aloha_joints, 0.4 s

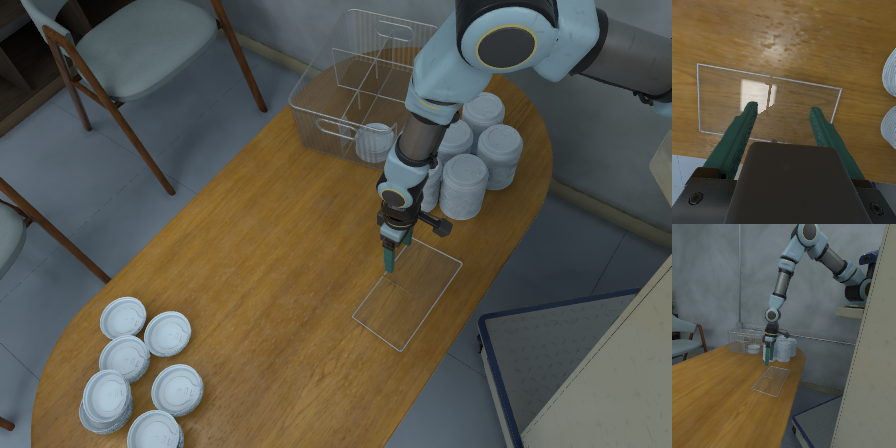R joints 11 59 -4 110 22 10 6, 624 -248 85, 2 0 -100, -65 -76 -1, 60. Torso joints 678. Camera 742 303 1096, 0 -54 -84, -99 14 -9
[0.186, 1.031, -0.079, 1.918, 0.390, 0.183, 0.099, 0.75, 0.678]

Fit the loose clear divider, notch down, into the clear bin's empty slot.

[0.122, 1.077, -0.078, 1.898, 0.445, 0.177, 0.177, 0.75, 0.678]
